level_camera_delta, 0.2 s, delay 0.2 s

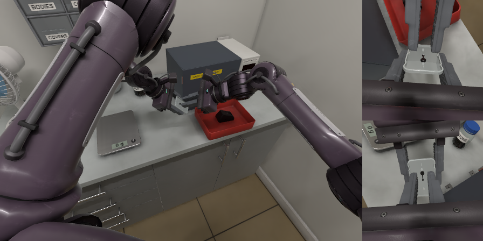R 17 394 479, -77 55 33, 14 -35 93, 15. L -3 429 494, 62 76 20, -13 35 -93, 45. Camera 560, 0 72 70, 100 0 0

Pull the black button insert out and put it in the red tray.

R486510505500500500500 L499500500500500500490
